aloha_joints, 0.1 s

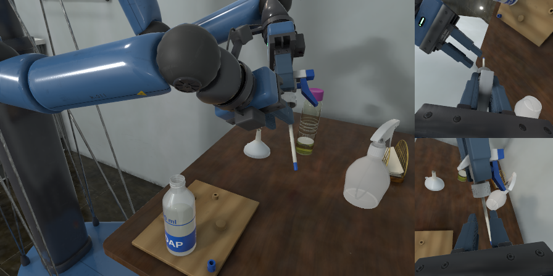R joints -15 20 83 45 -68 87, 615 77 252, 33 76 -56, 86 0 50, 24. L joints 11 17 97 45 -92 18, 602 154 282, 38 -65 -66, -14 66 -74, 21. Torso joints 745. Base. Camera 721 -364 444, -44 77 -47, 87 49 0
[0.189, 0.295, 1.699, 0.792, -1.614, 0.320, 0.22, -0.260, 0.353, 1.446, 0.778, -1.190, 1.520, 0.25, 0.745, 0.000, 0.000, 0.000]

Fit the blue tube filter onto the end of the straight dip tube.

[0.170, 0.290, 1.709, 0.766, -1.609, 0.353, 0.00, -0.206, 0.295, 1.479, 0.852, -1.220, 1.522, 0.68, 0.745, 0.000, 0.000, 0.000]
